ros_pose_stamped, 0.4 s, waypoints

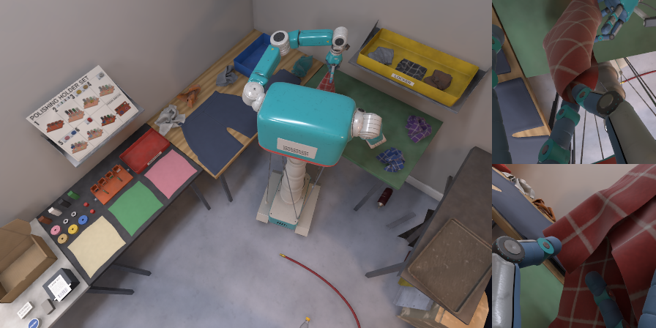R 388 -77 938, -10 98 19, 99 10 -1, 34, tips 0 -24 123, 96 0 108, 0 24 123, -96 0 108. L 403 -47 1216, 0 1 -100, 21 -98 -1, 0, tips 0 7 125, 75 0 122, 0 -1 126, -83 0 119. Base. Camera -792 -85 2350, 40 22 -89, 35 -93 -8
right_pose: {position: {x: 0.3882, y: -0.0769, z: 0.9383}, orientation: {x: -0.428, y: -0.471, z: -0.516, w: 0.574}}
right_gripper: {position: 0.0339}
right_thumb: {thumb_x: 0.0000, thumb_y: -0.0236, thumb_z: 0.1228}
right_index: {index_x: 0.0964, index_y: 0.0000, index_z: 0.1085}
right_middle: {middle_x: 0.0000, middle_y: 0.0238, middle_z: 0.1232}
right_ring: {ring_x: -0.0963, ring_y: 0.0000, ring_z: 0.1085}
left_pose: {position: {x: 0.4027, y: -0.0467, z: 1.2158}, orientation: {x: -0.995, y: -0.103, z: -0.001, w: 0.005}}
left_gripper: {position: 0.0000}
left_thumb: {thumb_x: 0.0000, thumb_y: 0.0068, thumb_z: 0.1252}
left_index: {index_x: 0.0747, index_y: 0.0000, index_z: 0.1216}
left_middle: {middle_x: 0.0000, middle_y: -0.0014, middle_z: 0.1259}
left_ring: {ring_x: -0.0831, ring_y: 0.0000, ring_z: 0.1188}
base: {forward: 0.0000, left: 0.0000, turn_left: 0.000}

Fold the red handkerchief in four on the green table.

right_pose: {position: {x: 0.3840, y: -0.0633, z: 0.9426}, orientation: {x: -0.428, y: -0.471, z: -0.516, w: 0.574}}
right_gripper: {position: 0.0340}
right_index: {index_x: 0.0967, index_y: 0.0000, index_z: 0.1083}
right_middle: {middle_x: 0.0000, middle_y: 0.0239, middle_z: 0.1231}
right_ring: {ring_x: -0.0964, ring_y: 0.0000, ring_z: 0.1087}
left_pose: {position: {x: 0.4026, y: -0.0467, z: 1.2158}, orientation: {x: -0.995, y: -0.103, z: -0.001, w: 0.005}}
left_thumb: {thumb_x: 0.0000, thumb_y: -0.0102, thumb_z: 0.1151}
left_index: {index_x: 0.0748, index_y: 0.0000, index_z: 0.1216}
left_middle: {middle_x: 0.0000, middle_y: 0.0212, middle_z: 0.1127}
left_ring: {ring_x: -0.0847, ring_y: 0.0000, ring_z: 0.1167}
base: {forward: 0.0001, left: 0.0000, turn_left: 0.000}
